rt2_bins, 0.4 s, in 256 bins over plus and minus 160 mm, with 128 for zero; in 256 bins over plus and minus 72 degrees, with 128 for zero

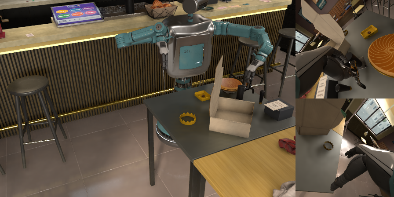R 426 -330 271, 0 0 -100, 97 -26 0, 96, tips 15 -12 123, 21 106 124, 4 106 125. L 609 193 142, 0 0 -100, -37 93 0, 26, tips 17 -25 124, 25 -66 125, 6 -66 125. Base. Camera 1997 -938 997, -83 26 -50, 31 95 -3

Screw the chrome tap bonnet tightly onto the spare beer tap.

0 128 128 128 128 128 128 0 128 128 128 128 128 128 128 128 128 129 128 128 128 128 105 227 128 128 128 128 127 129 128 128 128 128 128 128
